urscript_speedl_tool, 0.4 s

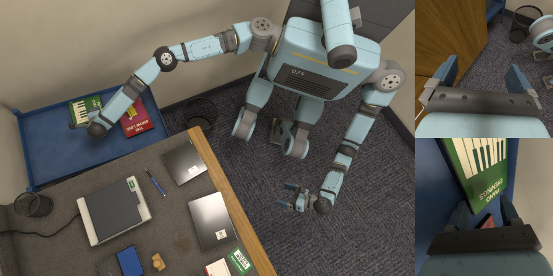R -420 1088 516, -28 67 69, -25 -74 62, 60. L 455 1158 173, -77 53 35, 55 26 79, 94. Camera 1872, 8 93 36, 100 -8 0

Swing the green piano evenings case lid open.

speedl(in_tool([-0.002, 0.028, 0.031, 0.00, 0.00, 0.00]), a=5) # right
rq_move(92) # right
speedl(in_tool([0.000, 0.000, 0.000, 0.00, 0.00, 0.00]), a=5) # left
rq_move(0) # left
